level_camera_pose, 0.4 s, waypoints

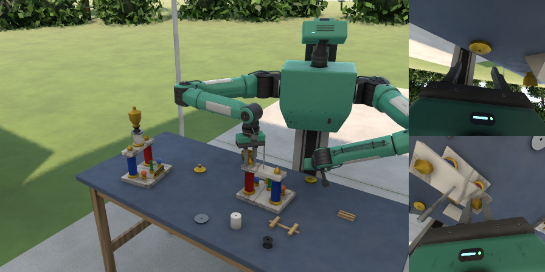R 168 695 1267, 1 100 0, -98 1 -20, 24. L 464 808 1375, 5 67 74, -100 0 7, 72. Base. Camera 869, -1 42 91, 100 3 0
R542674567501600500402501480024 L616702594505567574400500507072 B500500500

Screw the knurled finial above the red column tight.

R542674567501600501402501480039
